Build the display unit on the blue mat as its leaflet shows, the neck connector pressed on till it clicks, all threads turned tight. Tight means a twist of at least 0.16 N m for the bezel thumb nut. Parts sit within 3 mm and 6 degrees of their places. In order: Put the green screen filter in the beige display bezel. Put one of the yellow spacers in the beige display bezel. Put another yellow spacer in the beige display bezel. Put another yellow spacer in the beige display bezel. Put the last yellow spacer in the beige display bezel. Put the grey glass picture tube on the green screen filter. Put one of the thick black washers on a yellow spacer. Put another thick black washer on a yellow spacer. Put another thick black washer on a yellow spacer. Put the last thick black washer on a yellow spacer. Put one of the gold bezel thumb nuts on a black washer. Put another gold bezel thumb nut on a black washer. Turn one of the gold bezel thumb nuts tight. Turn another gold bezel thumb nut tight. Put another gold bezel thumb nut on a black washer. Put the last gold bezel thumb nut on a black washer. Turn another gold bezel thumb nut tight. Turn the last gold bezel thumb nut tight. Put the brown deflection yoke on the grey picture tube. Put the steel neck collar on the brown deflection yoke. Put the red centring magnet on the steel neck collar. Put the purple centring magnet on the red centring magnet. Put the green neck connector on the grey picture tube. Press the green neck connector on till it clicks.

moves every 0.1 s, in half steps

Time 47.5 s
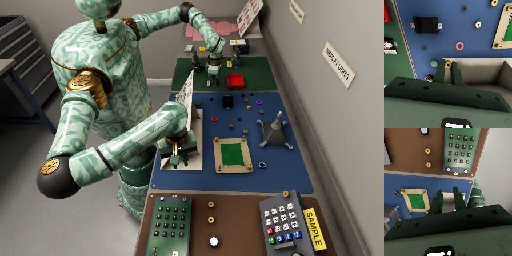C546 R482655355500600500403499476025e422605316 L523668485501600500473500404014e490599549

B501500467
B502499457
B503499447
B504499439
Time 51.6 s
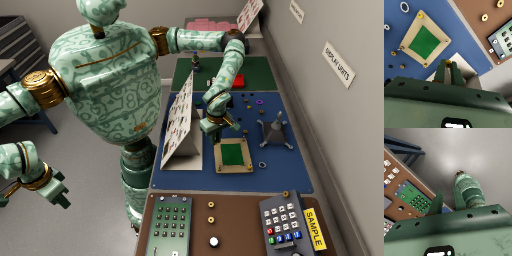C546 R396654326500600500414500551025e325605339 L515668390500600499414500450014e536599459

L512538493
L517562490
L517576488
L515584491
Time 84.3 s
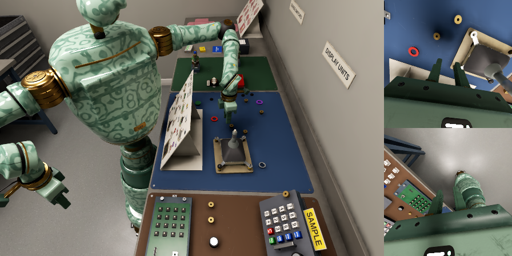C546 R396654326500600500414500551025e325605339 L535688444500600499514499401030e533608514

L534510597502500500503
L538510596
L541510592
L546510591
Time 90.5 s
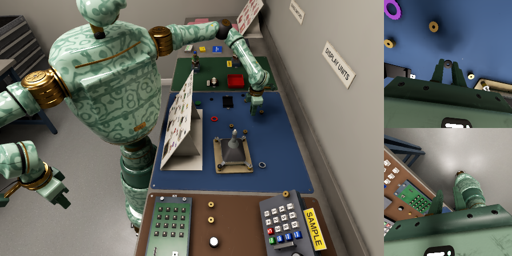C546 R396654326500600500414500551025e325605339 L571700464501600500502500400020e533610515

L478490404
L479490402498504500500
L479490402498506500500e522494427
L479490402500506500500
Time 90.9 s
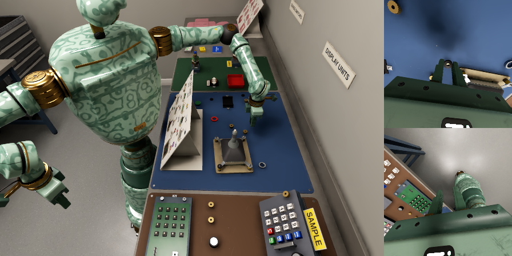C546 R396654326499600500414499551025e325605339 L565699442501600499498499400020e538609501

L479488400500506500500
L479490400500506500500
L479490402500506500500
L479490402498506500500
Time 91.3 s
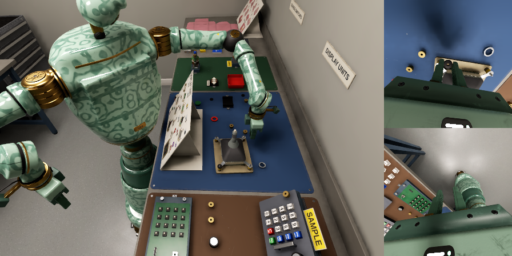C546 R396654326499600500414499551025e325605339 L561697423500600500494500400020e540609482

L479492402498506500500
L479494402500506500500
L480498406500506500500
L483502411
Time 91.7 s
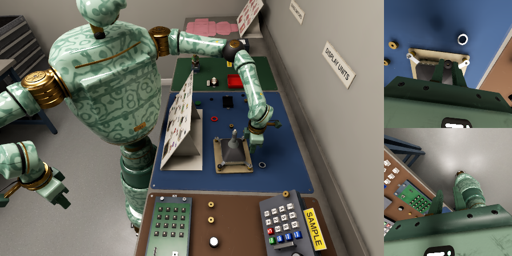C546 R396655325499600500414499551025e325605339 L556695398500600500489500401020e537612463

L485512428498504500500
L490522450
L496524476
L499520494
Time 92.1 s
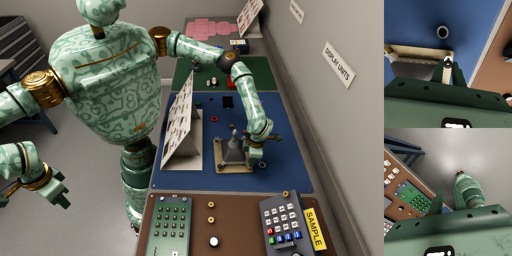C546 R396655325500600500414499551025e325605339 L553699387500600499487499401020e532616451

hold
L500502500
hold
hold
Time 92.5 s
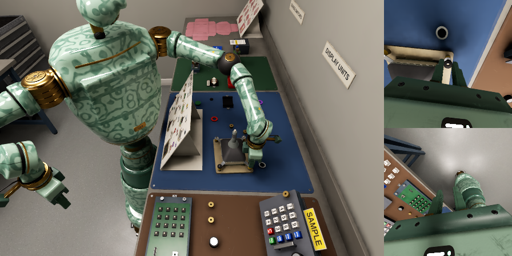C546 R396655325500600500414500551025e325605339 L553701386500600499487499401020e532617451

hold
hold
L500498502
L501498502
L501498502
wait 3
L500500500
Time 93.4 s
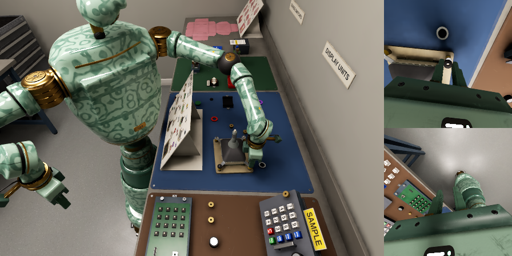C546 R396655325500600500414500551025e325605339 L553700387500600499487499401020e532617451

L500504500
L500508502
L500510502
L500510500
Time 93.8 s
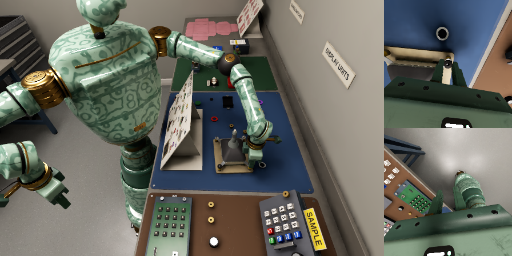C546 R396654325500600500414500551025e325605339 L554702387500600499487499401020e532618451

L500500500
hold
hold
L500498502
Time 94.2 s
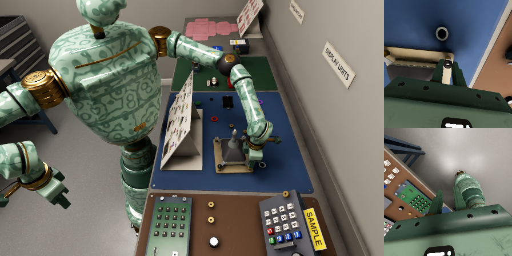C546 R396654326500600500414500551025e325605339 L554702387500600499487499401020e532618451

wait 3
L498500500
L498504500
L500508502
L500510502
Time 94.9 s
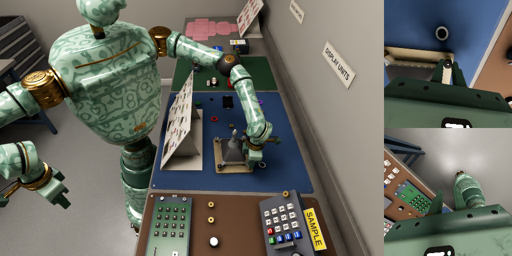C546 R396655325500600500414500551025e325605339 L553703387500600499487499401020e532619451

L500510502
L500510502
hold
hold
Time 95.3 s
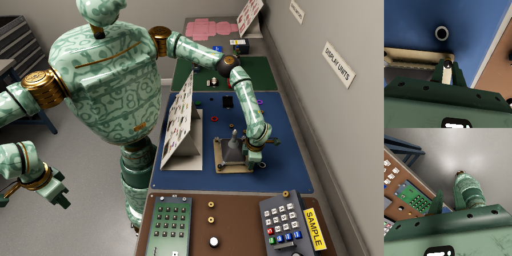C546 R396654326500600500414500551025e325605339 L553705387500600499487499401020e531620450

L500502500500500498510
hold
hold
hold
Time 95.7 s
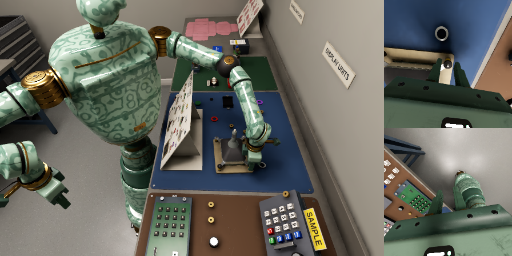C546 R396655325500600500414500551025e325605339 L553705387501600499487499401030e531620450

L500500502
L501484502
L501464506
L503448530
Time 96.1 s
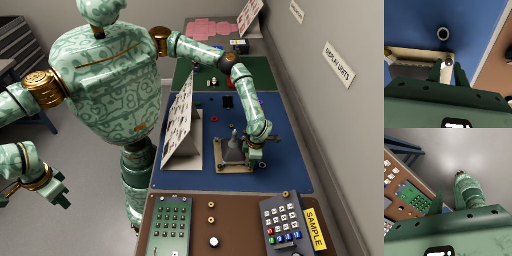C546 R396655325500600500414499551025e325605339 L553700388501600499487499401030e532617452

L505448557
L509462580
L510480595
L510494601
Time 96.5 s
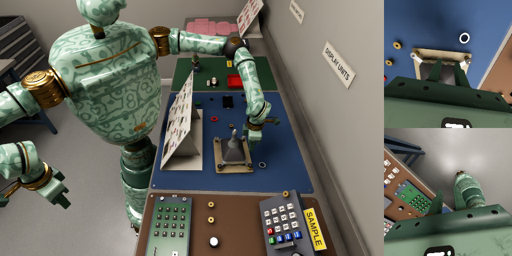C546 R396655326500600500414500551025e325605339 L556693406501600499488499401030e539610469

L510502603
L510506601
L510508601e498492586
L510510601
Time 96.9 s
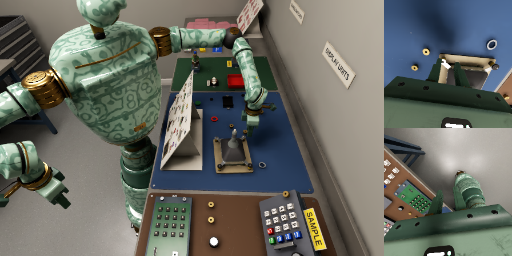C546 R396655326500600500414500551025e325605339 L558694425501600499487499401030e540609490

L510510601
L510508601
L510508601501498502503
L511510599
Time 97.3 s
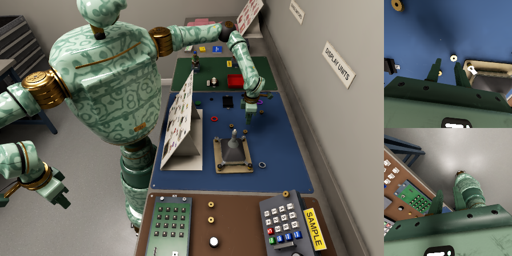C546 R396654326500600500414500551025e325605339 L561697451500600499488499401033e535609509

L511510599
L511508599
L510508601
L510510601
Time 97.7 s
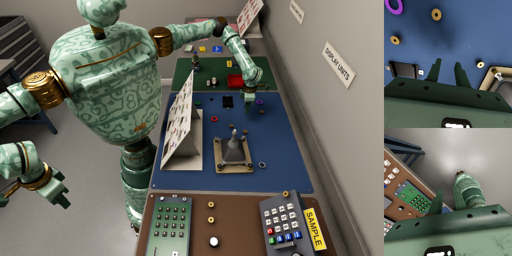C546 R396654326500600500414500551025e325605339 L564699473500600499488499401033e528609525

L513510600
L513508600
L511508599
L511510599
